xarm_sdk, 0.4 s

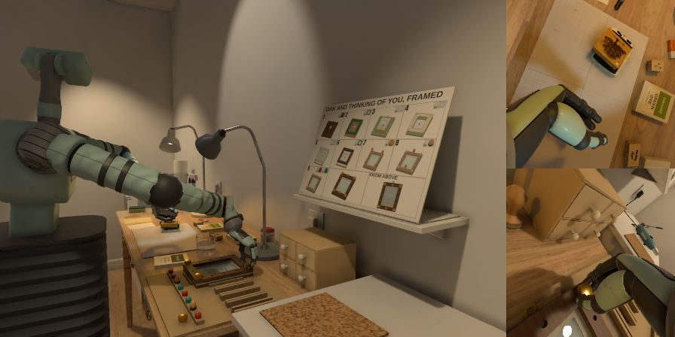R 591 -254 48, 0 0 -100, 39 -92 0, 15, tips 13 25 105, 17 54 105, 4 52 105. L 446 241 112, 90 -15 -42, 33 -41 85, 13, tips 10 -16 105, 17 -43 105, 3 -42 105. Base. Camera 198 -1168 445, 41 91 -9, 91 -41 -1
right.set_servo_cartesian([591.3, -254.3, 48.0, 179.9, 0.1, 23.1])
right.set_gripper_position(154)
right.move_thumb(13.1, 25.4, 104.6)
right.move_index(17.3, 53.6, 105.3)
right.move_middle(3.6, 51.6, 105.3)
left.set_servo_cartesian([446.5, 241.1, 112.3, 116.1, -18.5, 71.6])
left.set_gripper_position(142)
left.move_thumb(10.0, -16.3, 105.0)
left.move_index(17.2, -43.1, 105.5)
left.move_middle(2.7, -41.6, 104.8)
base.move(0.0, 0.0, 0.0)

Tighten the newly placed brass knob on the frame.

right.set_servo_cartesian([591.1, -254.5, 51.4, 179.9, 0.3, 23.6])
right.set_gripper_position(167)
right.move_thumb(13.1, 24.2, 104.7)
right.move_index(17.5, 54.6, 105.3)
right.move_middle(3.5, 52.7, 105.2)
left.set_servo_cartesian([446.5, 241.3, 112.1, 116.1, -18.5, 71.6])
left.set_gripper_position(139)
left.move_thumb(10.0, -16.1, 105.0)
left.move_index(17.2, -42.4, 105.2)
left.move_middle(3.1, -41.0, 104.6)
base.move(0.0, 0.1, 0.0)
